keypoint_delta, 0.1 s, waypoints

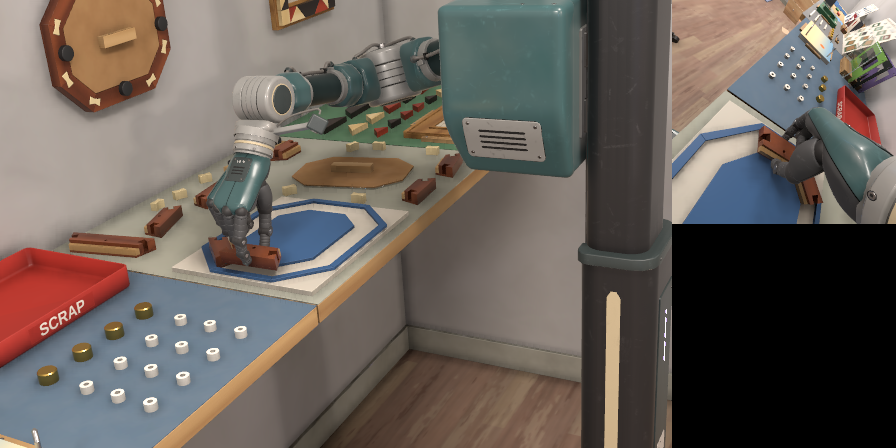R -170 537 1253, 4 100 6, -49 7 -87, 18, tips 15 25 124, 15 71 125, 6 45 62, -10 42 56, -22 42 51. Base. Camera 577, -4 38 93, 100 9 0

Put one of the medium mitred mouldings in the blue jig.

R496507499493502486508500513t501514497i502486497m500499501r500500500l500500500 B500500500
